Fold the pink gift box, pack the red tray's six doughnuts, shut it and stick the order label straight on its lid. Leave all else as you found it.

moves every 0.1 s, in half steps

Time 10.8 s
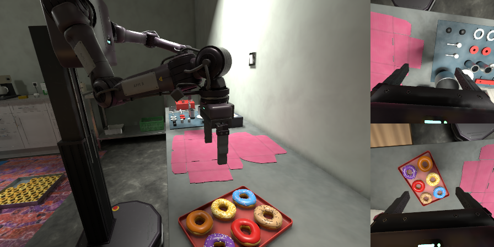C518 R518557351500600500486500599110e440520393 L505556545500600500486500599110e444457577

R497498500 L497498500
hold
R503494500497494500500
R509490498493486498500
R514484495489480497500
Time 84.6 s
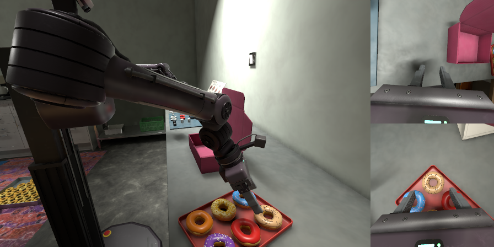C518 R546593347548587490480500402081e467500302 L496571510535587466510461409035e398501547

L496500498
R494496500
hold
hold
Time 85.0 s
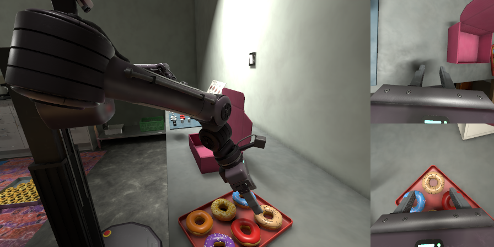C518 R546593346549587490480500402081e467500302 L495571510535587466510461409035e398501547

L500500500
L500500500
hold
hold
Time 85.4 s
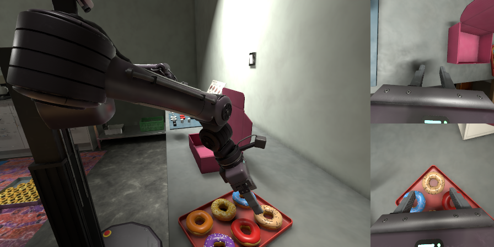C518 R546593347549587490480500402081e467500302 L495571510535587466510461409035e398501547

R507516496500504500500
R516534494500506500500
R517538495
R517534495501502499500 L500498500
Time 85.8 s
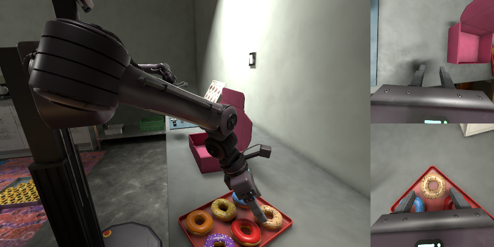C518 R550600346548587488477500403081e470502305 L496571510535587466510461409035e398501547

R514528495500502497500
R512524495499502499497
R512522495500500500496
R510522496
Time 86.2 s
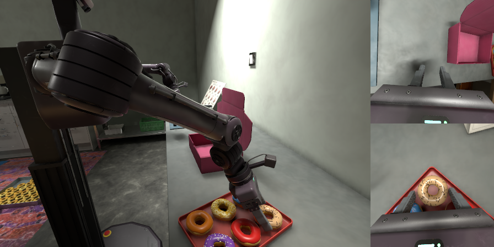C518 R553606344548587488476500403077e473505307 L496571510535587466510461409035e398501547

R506512497
R500502500500500500497
hold
hold
R499498499500500500497
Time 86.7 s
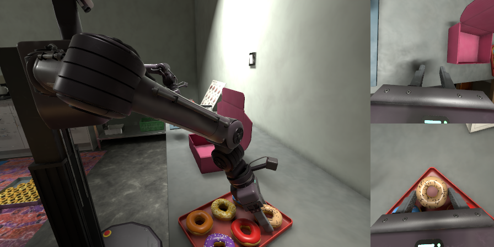C518 R553607345548587488476500403075e474505308 L496571510535587466510461409035e398501547

hold
hold
hold
hold
R497498500501500499497
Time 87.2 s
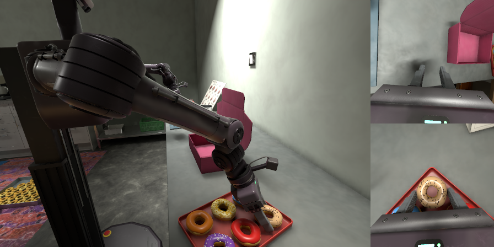C518 R554607344548587488476500403072e474505308 L496571510535587466510461409035e398501547

R497498500501500499496
R494494500500500500509
R484474504500500500497
R473450506500500500496
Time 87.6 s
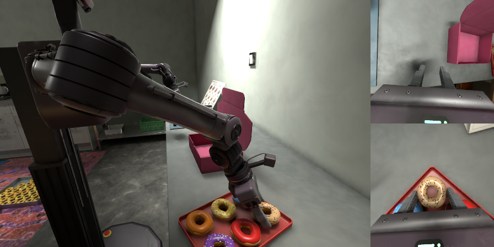C518 R551603345548587488476500403071e473504307 L496571510535587466510461409035e398501547

R460430507499502499509
R453420514500500500509
R454422526500496500497e484474485
R468452524
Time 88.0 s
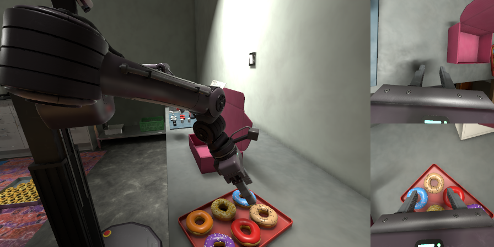C518 R542587350550586489478500403070e466500301 L495571510535587466510461409035e398501547

R488484511499500501497
hold
hold
R497498497500500500497
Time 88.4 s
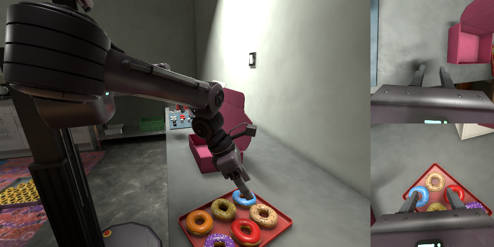C518 R542587350549587488477500403067e466499302 L496571510535587466510461409035e398501547

R496496498500498500497
R497498500
hold
R499498499500500500497
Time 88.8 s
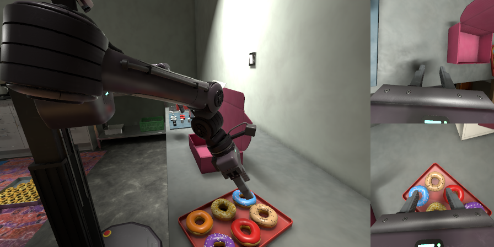C518 R542587350549587489478500402064e466499301 L496571510535587466510461409035e398501547

R499498499500500500497
hold
R497498500500500500497
hold
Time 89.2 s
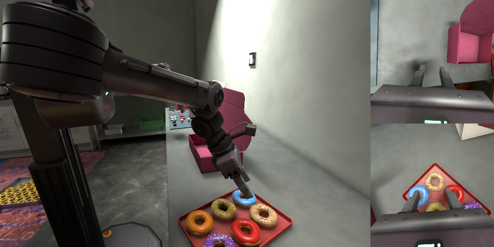C518 R541586350549587489478499402061e466499301 L496571510535587466510461409035e398501547

hold
R499500499500500500497
R499500499500500500497
R503506494500500500528
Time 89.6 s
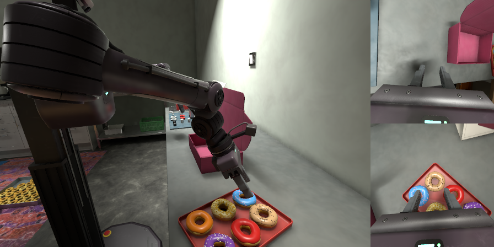C518 R542587350549587489478499402054e466499301 L496571510535587466510461409035e398501547

R516530482501498499500
R525546474
R515530481
hold
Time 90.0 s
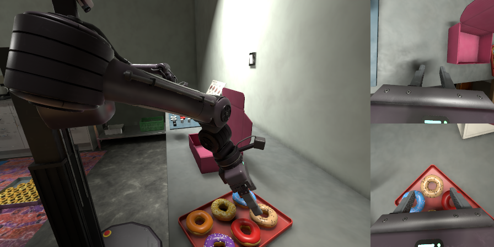C518 R546594346549587490479500402082e467501302 L496571510535587466510461409035e398501547

hold
hold
R499498499
hold
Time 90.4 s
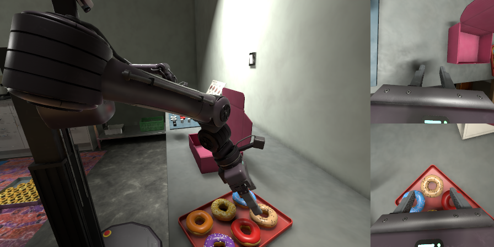C518 R546593346549586490479500402082e466501301 L496571510535587466510461409035e398501547

hold
hold
R506516500500504500500
R514534498500508500500
R517538498500508500500
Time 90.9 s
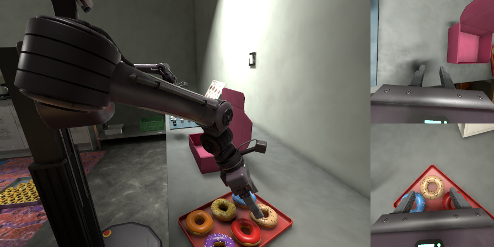C518 R547597346549587488476500403082e469502304 L495571510535587466510461409035e398501547

R517534498500506500500
R514528498500504500500
R512524495500502500497
R512522495500502500496
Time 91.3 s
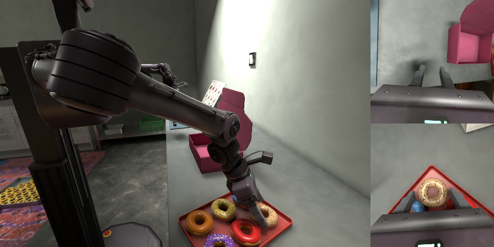C518 R551604345548587486473500404082e473504307 L496571510535587466510461409035e398501547

R510522496
R506512497
R500502497501498499497
hold
